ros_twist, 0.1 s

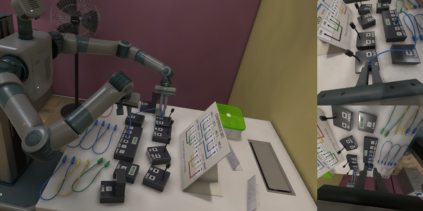R 602 -187 286, 0 57 -82, -100 1 0, 24. L 758 207 67, 6 -58 -81, -99 -11 0, 11. Base. Camera 778 -1199 949, -3 86 -51, 98 12 15

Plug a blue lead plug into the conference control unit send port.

right_twist: {linear: {x: 0.000, y: 0.000, z: 0.000}, angular: {x: 0.00, y: 0.00, z: 0.00}}
right_gripper: {position: 0.024}
left_twist: {linear: {x: 0.000, y: 0.000, z: -0.019}, angular: {x: 0.00, y: 0.00, z: 0.00}}
left_gripper: {position: 0.000}
cmd_vel: {linear: {x: 0.000, y: 0.000}, angular: {z: 0.00}}
